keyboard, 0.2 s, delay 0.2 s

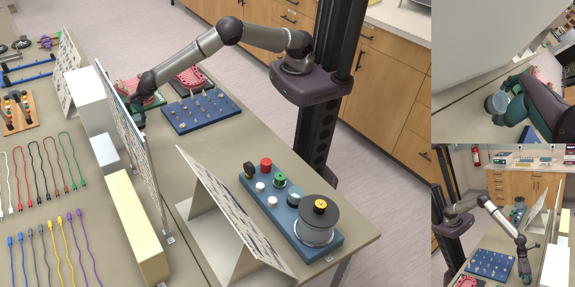R -381 872 1139, 0 100 0, -82 0 57, 61, tips 15 8 124, 24 83 125, 6 86 126, -10 40 66, -22 39 60. Base. Camera 923, -3 67 74, 100 5 0

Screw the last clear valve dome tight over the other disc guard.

> x15 thumb 0 2 0 index 0 -3 0 middle 0 -4 -1
